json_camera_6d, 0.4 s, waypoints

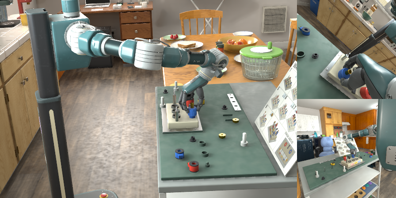R 179 39 1682, 5 93 36, -99 9 -8, 30, tips 15 25 124, 24 69 126, 6 70 125, -10 40 65, -22 39 59. Base. Camera 1548, -5 -93 -36
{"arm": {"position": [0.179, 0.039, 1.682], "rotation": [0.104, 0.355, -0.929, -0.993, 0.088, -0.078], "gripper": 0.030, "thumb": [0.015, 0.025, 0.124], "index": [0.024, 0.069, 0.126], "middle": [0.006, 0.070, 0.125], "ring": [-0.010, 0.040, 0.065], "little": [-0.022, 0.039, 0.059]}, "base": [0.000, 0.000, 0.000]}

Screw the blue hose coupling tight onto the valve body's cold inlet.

{"arm": {"position": [0.177, 0.040, 1.682], "rotation": [-0.679, 0.302, -0.669, -0.732, -0.215, 0.646], "gripper": 0.013, "thumb": [0.018, 0.047, 0.118], "index": [0.022, 0.058, 0.123], "middle": [0.005, 0.056, 0.121], "ring": [-0.010, 0.040, 0.061], "little": [-0.020, 0.040, 0.054]}, "base": [0.000, 0.000, 0.000]}
